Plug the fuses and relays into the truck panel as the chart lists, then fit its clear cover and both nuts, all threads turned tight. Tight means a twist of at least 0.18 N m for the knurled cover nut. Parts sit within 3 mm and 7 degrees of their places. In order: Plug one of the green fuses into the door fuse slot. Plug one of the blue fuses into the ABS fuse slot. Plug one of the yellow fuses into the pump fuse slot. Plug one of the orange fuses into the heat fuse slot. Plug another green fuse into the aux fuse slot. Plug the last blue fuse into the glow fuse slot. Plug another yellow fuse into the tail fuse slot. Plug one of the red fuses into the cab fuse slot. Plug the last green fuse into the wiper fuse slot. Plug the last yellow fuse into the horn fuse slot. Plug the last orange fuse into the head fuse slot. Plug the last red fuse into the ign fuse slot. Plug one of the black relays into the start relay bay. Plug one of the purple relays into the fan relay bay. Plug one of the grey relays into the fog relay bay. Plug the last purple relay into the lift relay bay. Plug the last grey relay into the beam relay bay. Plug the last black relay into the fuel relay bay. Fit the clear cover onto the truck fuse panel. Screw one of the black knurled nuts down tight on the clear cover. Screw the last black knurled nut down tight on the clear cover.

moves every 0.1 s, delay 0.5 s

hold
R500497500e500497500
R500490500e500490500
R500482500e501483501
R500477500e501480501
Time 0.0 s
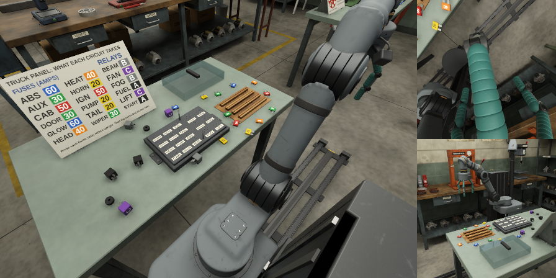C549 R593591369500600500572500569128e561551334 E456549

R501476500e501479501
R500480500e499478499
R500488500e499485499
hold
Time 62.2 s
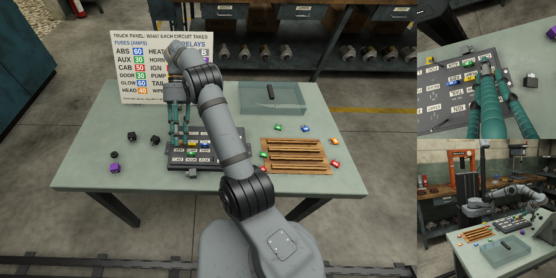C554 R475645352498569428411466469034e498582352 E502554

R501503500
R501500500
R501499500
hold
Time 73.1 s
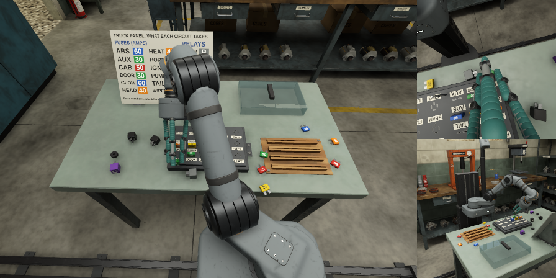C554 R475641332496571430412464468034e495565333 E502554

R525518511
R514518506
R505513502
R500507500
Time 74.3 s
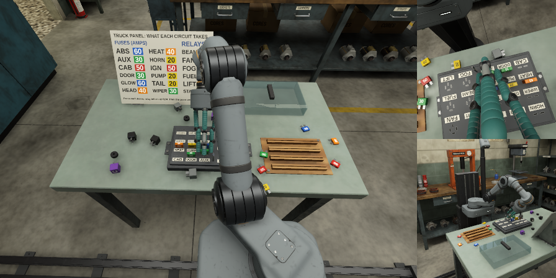C554 R499643341497571430412465468034e509565341 E502554

hold
R500502500
hold
R500502500
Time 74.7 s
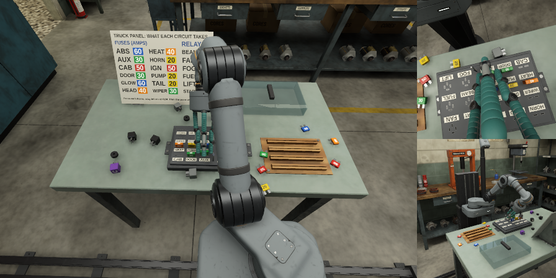C554 R498645341498574433412467466034e508564339 E502554

R500505500
R500508500501501500500
R500510500
R500511500501500501500
R500509500
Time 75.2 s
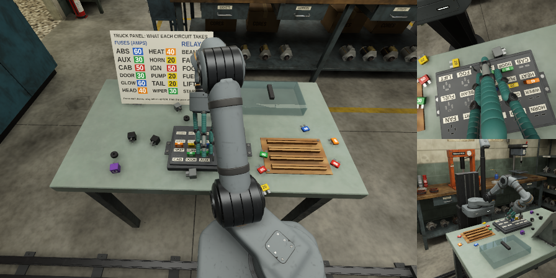C554 R498645341498574433412467466034e508564339 E502554

hold
R500503501
R500499501
R500498500
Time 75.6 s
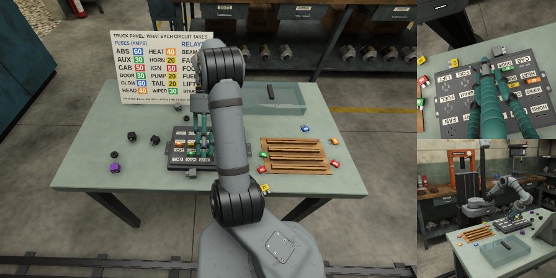C554 R498647341497574433412467467034e508565340 E502554

hold
hold
R500498501500500500510
R500498501500500500505
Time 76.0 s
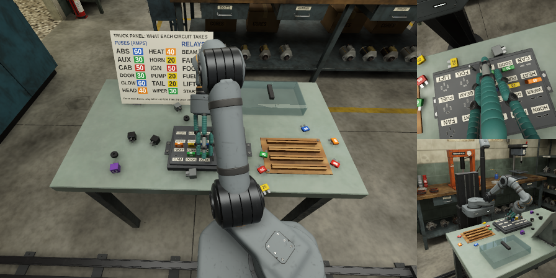C554 R499648341497574433412467467034e508565340 E502554

hold
hold
hold
hold
